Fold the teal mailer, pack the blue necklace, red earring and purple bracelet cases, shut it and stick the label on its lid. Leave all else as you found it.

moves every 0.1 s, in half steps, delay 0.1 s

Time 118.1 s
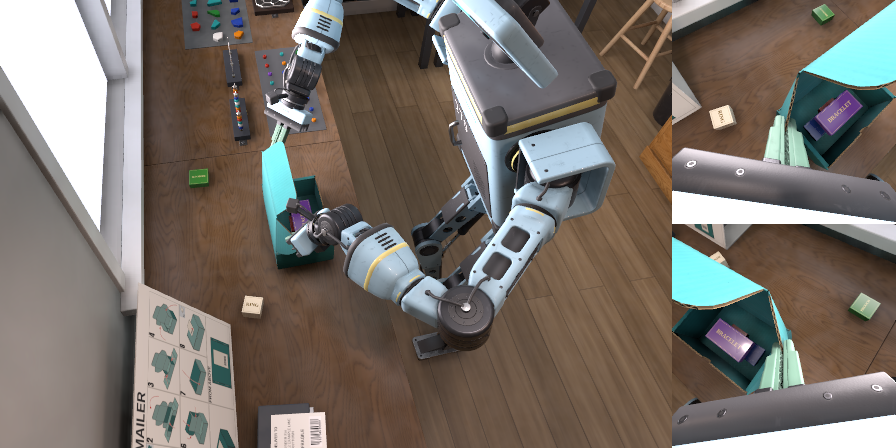C556 R468773492462578450416494554002e518685577 L481772424448579533559506581002e564722352

R513508491499534502500e495558515 L508502515503468504500
R512508490497536501500 L507504517503468504500
R510508489497536501500 L507504517504468502500
R508508488497534501500 L506504519505468503500e480516519
R508508488497534501500 L505504518505468503500
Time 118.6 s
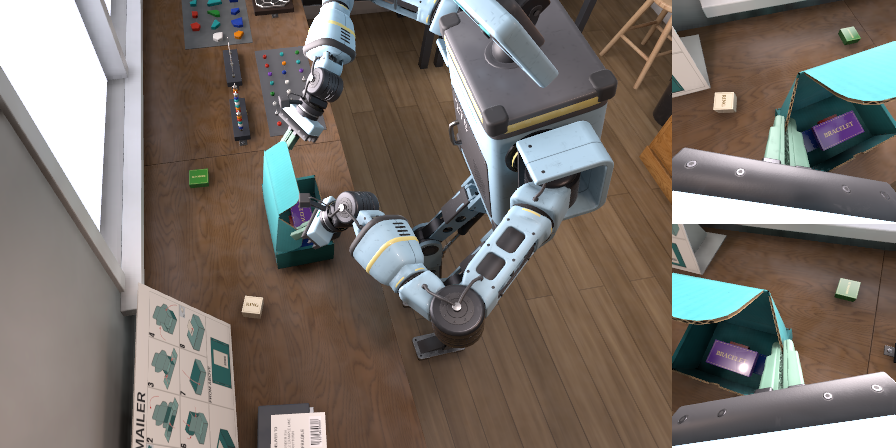C556 R472773490446575462438495578002e517698580 L484772427436576516530506595002e562727354

R506508487497536501500 L504502520505470503500
R506506487496536503500 L502502519505470503500
R505508485496534503500e482516455 L502502519505468503500
R505506485496534503500 L502504519505468503500
R503506484496534503500 L499502520505470503500
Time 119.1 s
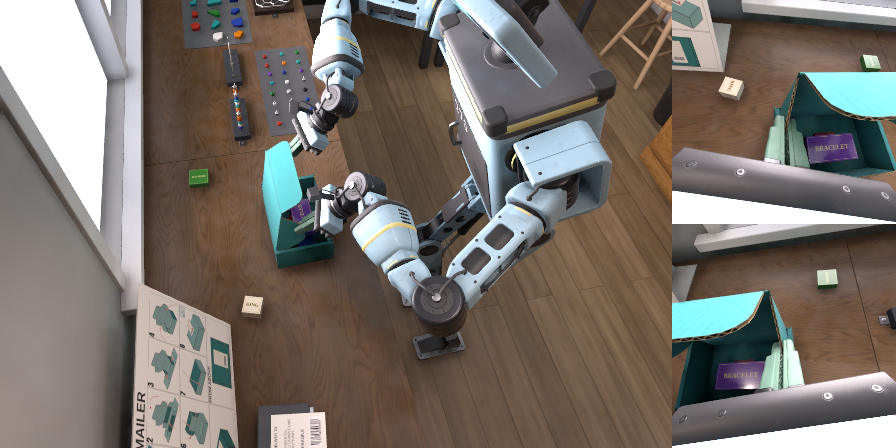C556 R474774486434572478467498594002e512704571 L485773431431572497499503600002e556732362

R503508484495534502500 L499504520507470504500
R503508486495532502500 L499502520507470504500
R507512490496524509500e490522457 L505508518504478511500e486520529
R514520498496512522500e494526471 L513516513501492521500e502522510
R520526501497502530500 L522522511499502529500e517528497
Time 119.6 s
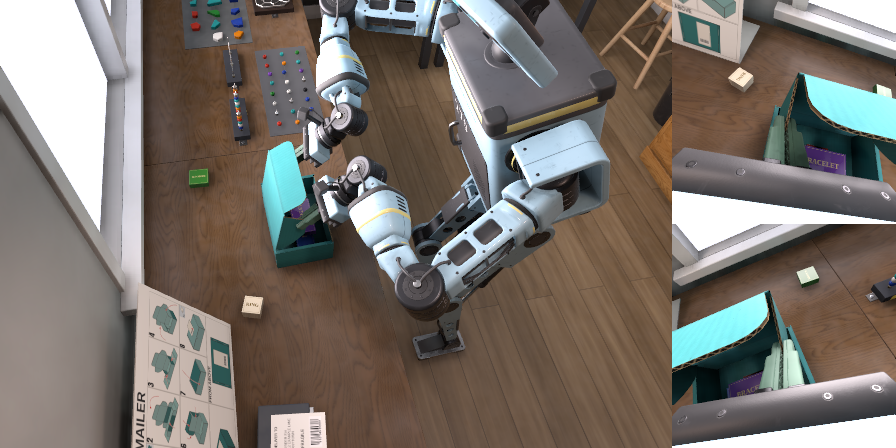C556 R476775483426567493494503600002e509709560 L486774435428567480472499596003e550738372

R521528502497498532500 L525524508496504531500e521532497
R519530503498500530500 L522524509497502530500e520534501
R517530502497500532500 L521526508497502532500e519536503
R515532501499500533500 L519528507497504532500e518534504
R513532502499500533500e509560473 L518530509497504532500e519532507
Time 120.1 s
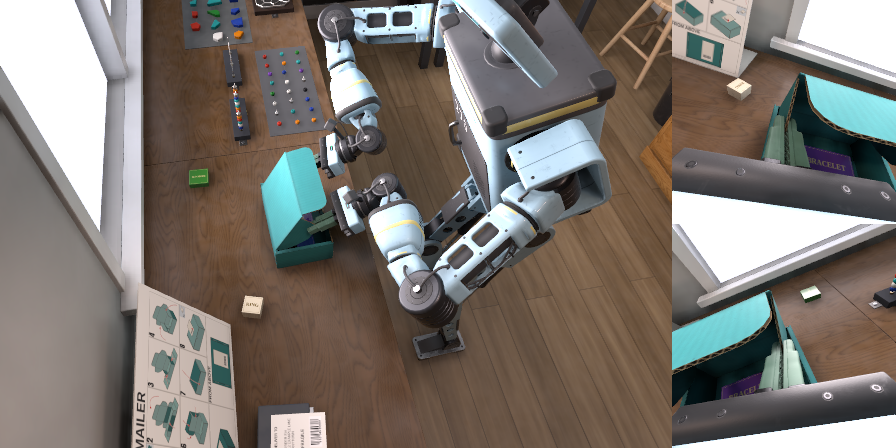C556 R482782484409541490492507599002e509720554 L492780436411540477473496596003e554747373

R510530503503496530500e515562487 L515530505495508529500
R507530508510490529500e517556502 L515528501488516525500
R504524506512490521500e511538505 L513522500488516516500
R501512503509496509500 L507512504
hold
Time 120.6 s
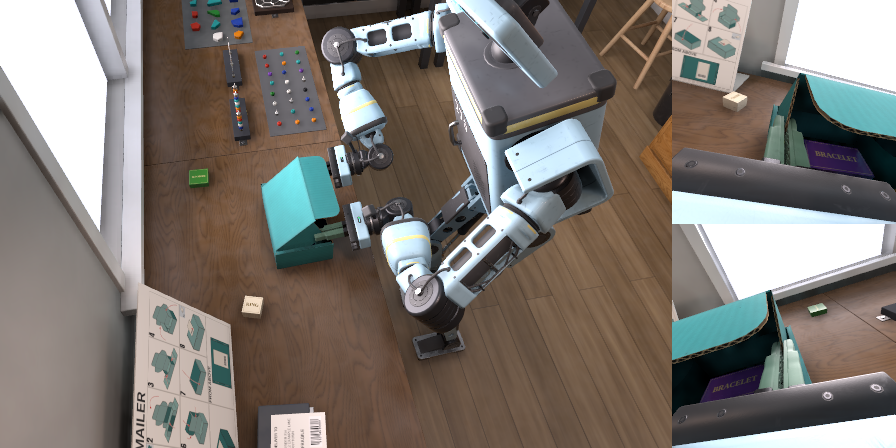C556 R485788485403517484484504599002e512734553 L495786435403517481480499598003e558753374

hold
R494502499504502500514 L502504505501506498500
hold
hold
L500504500
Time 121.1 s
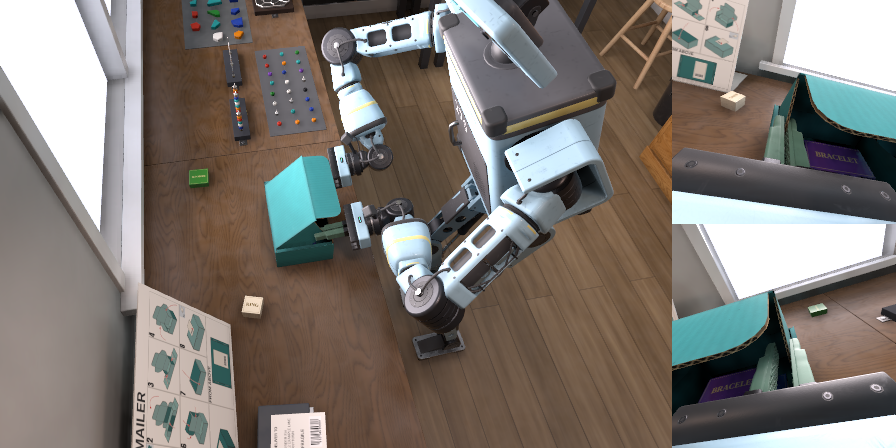C556 R485789485403517484484503599016e512735553 L495786436403517482482499598003e558753373

hold
R514496507502500501500e505510512
R537494516e516528530
R539492528509496495500e522524555
R525490539520488487500e519502579
